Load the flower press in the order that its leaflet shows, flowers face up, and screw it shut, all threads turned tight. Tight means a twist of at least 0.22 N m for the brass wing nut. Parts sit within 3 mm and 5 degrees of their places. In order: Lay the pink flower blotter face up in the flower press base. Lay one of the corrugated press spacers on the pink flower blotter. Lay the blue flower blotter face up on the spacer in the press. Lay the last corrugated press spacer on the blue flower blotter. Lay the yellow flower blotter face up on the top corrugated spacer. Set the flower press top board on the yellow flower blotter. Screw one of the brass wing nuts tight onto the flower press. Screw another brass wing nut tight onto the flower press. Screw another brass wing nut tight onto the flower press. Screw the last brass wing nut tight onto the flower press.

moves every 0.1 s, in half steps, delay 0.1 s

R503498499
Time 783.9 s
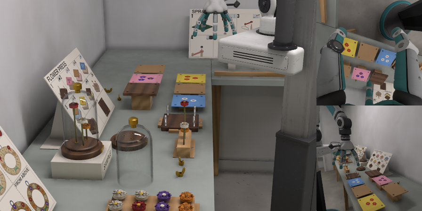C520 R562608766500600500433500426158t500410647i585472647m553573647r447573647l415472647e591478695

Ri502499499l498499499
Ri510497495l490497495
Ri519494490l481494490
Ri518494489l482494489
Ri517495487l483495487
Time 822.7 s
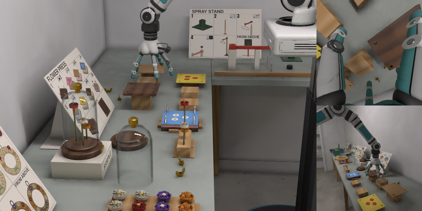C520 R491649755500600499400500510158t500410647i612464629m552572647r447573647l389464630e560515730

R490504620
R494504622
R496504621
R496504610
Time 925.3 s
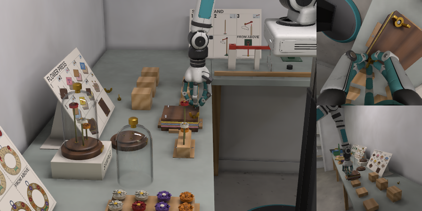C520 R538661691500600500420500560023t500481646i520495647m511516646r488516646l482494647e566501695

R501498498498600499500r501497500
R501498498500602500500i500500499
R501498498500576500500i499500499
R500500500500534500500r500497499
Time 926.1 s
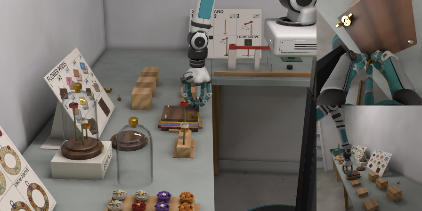C520 R537661690500600500499500600022t500481646i519494647m511516646r489515647l482494647e566501694

R505478504500470500500
R502474507499444502500r499498499
R496480509500418500500r500499499
R496490509500404500500r500502500
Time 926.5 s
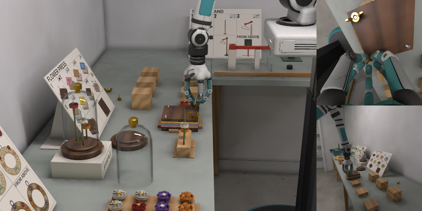C520 R537658690500600500475500597022t500481646i518495646m511516646r488513646l482494647e569498695

R498496506500398500500
R501498503500396500500i500499500
R502498501500396500500
R502498501500396500500
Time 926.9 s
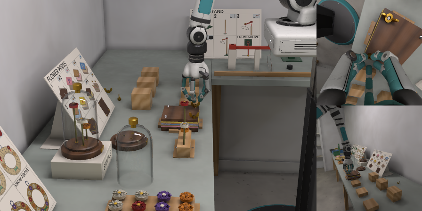C520 R537657691500600500415500553022t500481646i518494646m511516646r488515646l482494647e569497696

R502498501500396500500
R501498503500396500500
R501498503499396502500
R504500501499396502500
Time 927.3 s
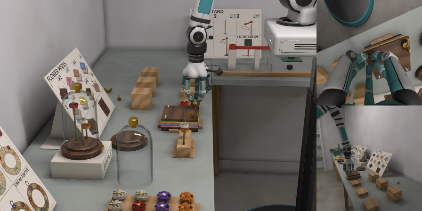C520 R536657691500600500403500477023t500481646i518494646m511516646r488515646l482494647e569497696

R504500501502396501500
R502498501502396501500
R502498501500396500500
R502498501500396500500
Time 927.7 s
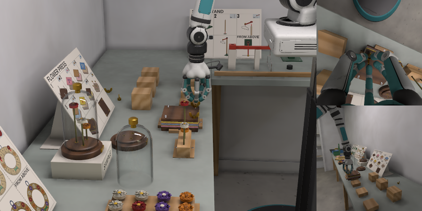C520 R536657691500600500448500414023t500481646i518494646m511516646r488515646l482494647e569497695

R503498499500396500500
R503498497500396500500
R505498498500396500500
R507500498499406502500
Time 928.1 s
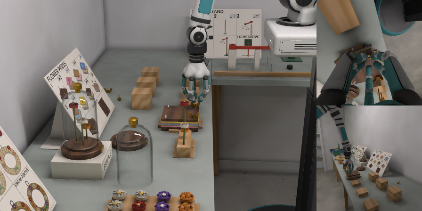C520 R537657691500600500525500403023t500481646i518494646m511516646r488515646l482494647e569498695

R508502501499426502500
R506510502500454500500
R504524501500480500500
R500524500500518500500
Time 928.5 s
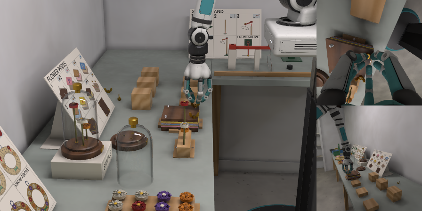C520 R538658690500600500572500431023t500481646i518494646m511516646r488515646l482494647e569498695

R498510499500564500500
R498500499500594500500
R499498502500602500500
R497498501500602500500i500502500
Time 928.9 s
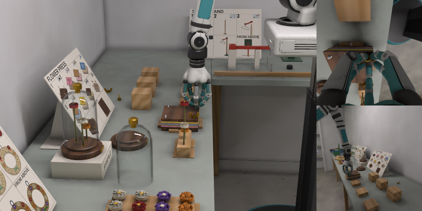C520 R537661690500600500540500408023t500481646i518493646m511516646r488515646l481495647e566501694

R497498503500602500500
R497498503500602500500
R499498504500602500500l502497500
R498498506500602500500i499501500
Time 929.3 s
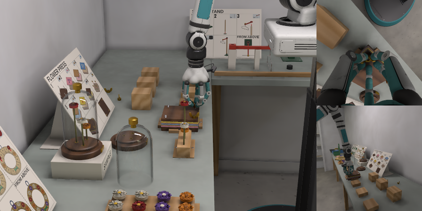C520 R536661690500600500465500406023t500481646i519494647m511516646r488515646l481496647e566501694

R498498506499604502500
R500498506499606502500
R502498507498608499500l501497500
R502500507498608499500l501496500
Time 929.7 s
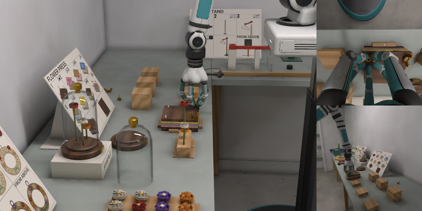C520 R535661691500600500409500459023t500481646i519494647m511516646r488515646l482495647e566501695

R503500508500606500500
R503498508500606500500
R506498507500608500500i498501500
R506498507500608500500l500497500
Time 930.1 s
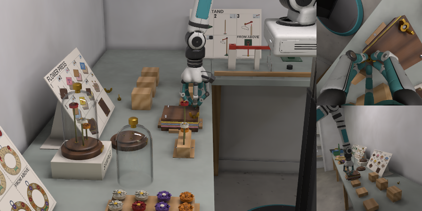C520 R535661692500600500408500539023t500481646i519494647m511516646r488515646l483494646e566501696

R507498505500604500500i498501499
R507498505498602499500l499498500
R507498503498602499500l499498500
R507498503500602500500
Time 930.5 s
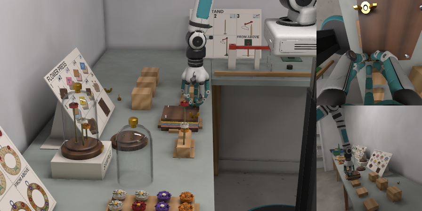C520 R536661693500600500464500593023t500481646i519494647m511516646r488515646l482493646e566501696

R508498501500602500500
R506498500500598500500l500499500
R506500502500566500500i498502498
R504500501500526500500i498503498
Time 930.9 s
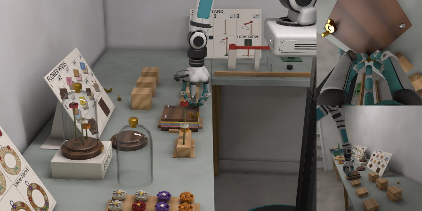C520 R537661693500600500538500592023t500481646i519493647m511516646r488515646l481493646e566501696

R502498501500506500500
Rl500500501
hold
R503498503
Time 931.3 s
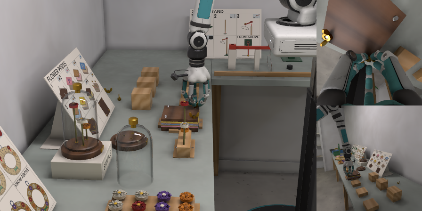C520 R537661693500600500549500587023t500481646i518494646m511516646r488515646l481493647e566501696

R503488503499484502500i498503499l500500499
R500476504499464502500l501501499
R500474500500436500500
R500482494500412500500i499501500l500501500
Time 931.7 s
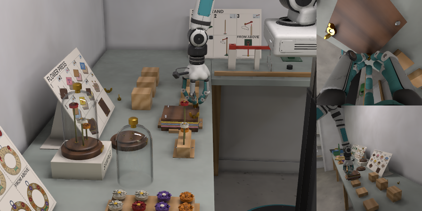C520 R537658693500600499531501595023t500481646i517496646m511516646r488515646l482493646e568499697

R498492493502400501500i501498500
R499496497502396501500i501498501
R502498501500396500500i501498501
R502498501500396500500
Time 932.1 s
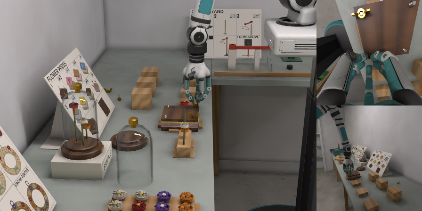C520 R536657692500600500457500590023t500481646i518495646m511516646r488515646l482494646e569498696

R502498501500396500500
R502498501500396500500
R503498503500396500500
R503498503500396500500
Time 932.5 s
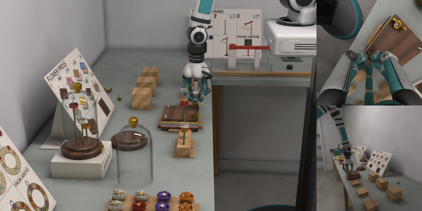C520 R537657691500600500405500533023t500481646i518494647m511516646r488515646l482494646e569498696

R501500503500396500500
R502500501500396500500
R502498501500396500500
R502498501500394500500
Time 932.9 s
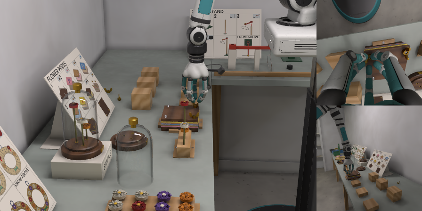C520 R537657692500600500410500455023t500481646i518494647m511516646r488515646l482494646e569498696

R503498503500394500500
R505498504499396502500
R506498507499398502500
R505498508500400500500
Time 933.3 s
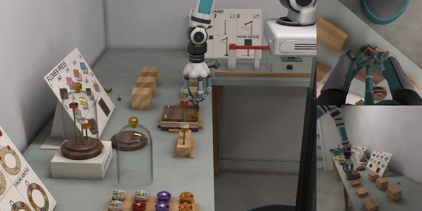C520 R537657692500600499469499405023t500481646i518494647m511516646r488515646l482494646e569498696

R503500508502414501500
R500504504502434501500
R501514503500460500500
R501524503
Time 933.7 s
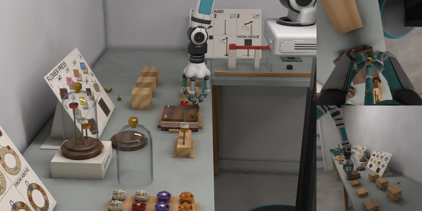C520 R537658693500600500527500404023t500481646i518494647m511516646r488515646l482494646e569498696

R503520503500528500500
R506508500500572500500
R507500498500596500500
R507498498500602500500l501499500
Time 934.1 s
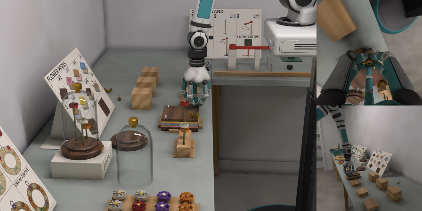C520 R537661693500600500495500400023t500481646i518494647m511516646r488515646l480495647e566501696

R505500498500602500500
R503500497500602500500l502498500
R503498497498602499500
R503498497497602501500
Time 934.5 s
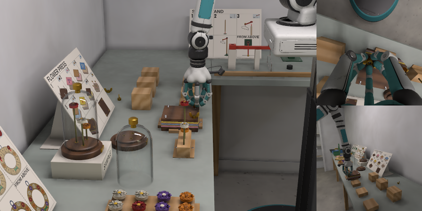C520 R538661692500600500427500432023t500481646i518494647m512516646r488515646l481495647e566501695

R501500496500602500500l502498499
R500500496500602500500m499500500l502497499
R499498497500602500500
R498498499500602500500
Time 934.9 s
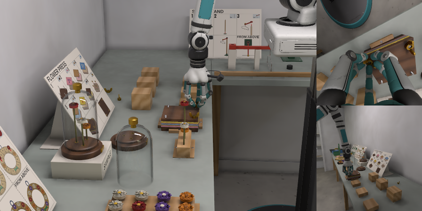C520 R538662690500600500400500503023t500481646i518494647m512515646r488515646l481494646e566501695

R498498499500602500500m498500501
R497498501498602499500
R497500501497602501500m497501500
R497500503500602500500l501500500
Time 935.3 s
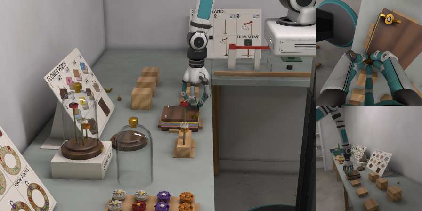C520 R537661690500600500431500572022t500481646i518494647m512514647r488515646l482493646e566501694

R499498504500602500500
R499498504500602500500
R498500506500602500500m497503500l501501500
R500500506500604500500
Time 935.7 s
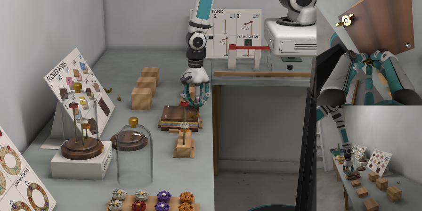C520 R536662690500600500501500600022t500481646i518494647m512514647r488515646l482493647e566501694

R500498506500606500500
R502498507500606500500m498504500
R502498507500604500500l500501499
R502498505500570500500
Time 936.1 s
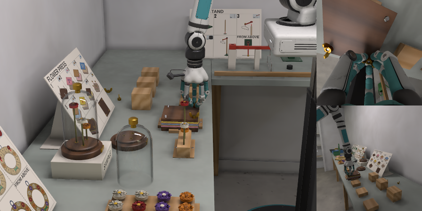C520 R535662691500600500573500569022t500481646i518494647m511515646r488515646l482493647e565502695

R503498503499528502500m499504501
hold
R502498501500500500500
Rl501500500
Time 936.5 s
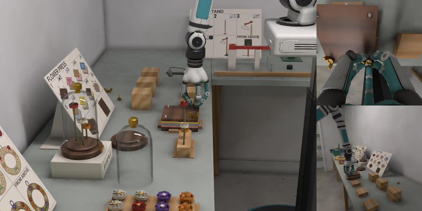C520 R535662692500600500586500551022t500481646i518494647m511516646r488515646l481494646e566502696

R502498501500498500500
R504488501500484500500
R504476500500464500500
R507476498500436500500
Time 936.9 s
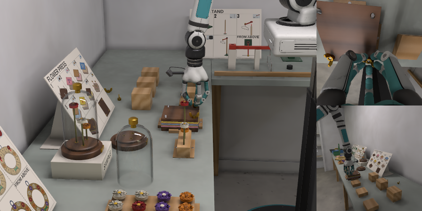C520 R535660692500600500581500558024t500481646i518494647m511518647r488515646l482494646e566501695

R511484500500410500500m500499500
R510492502500398500500m501498500
R506494502500396500500
R502496501500396500500m501498499
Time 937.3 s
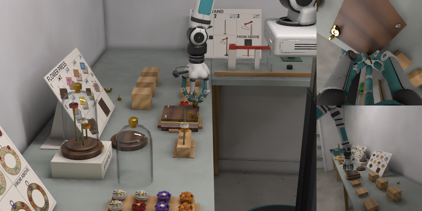C520 R537657691500600500526500596023t500481646i518494647m511517647r488515646l482494646e569498695

R502498501500396500500
R501500503500396500500m500499500
R501500503500396500500
R501498503500396500500
